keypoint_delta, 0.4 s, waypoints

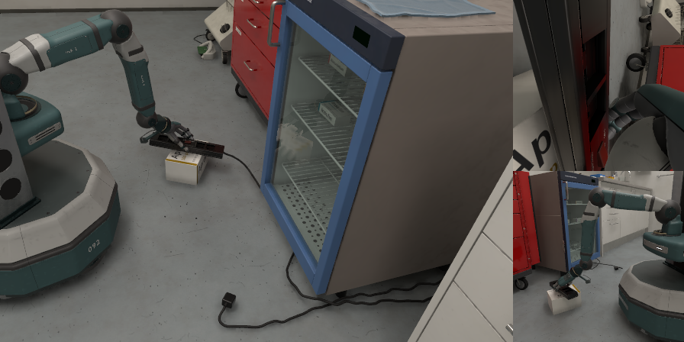R -197 973 1426, 67 74 -8, 7 4 100, 55, tips 16 13 124, 22 83 125, 5 84 126. Camera 1103, 5 61 79, 100 -9 0

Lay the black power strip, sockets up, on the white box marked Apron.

R500508500501501514499499486t501550480i499465491m500480495
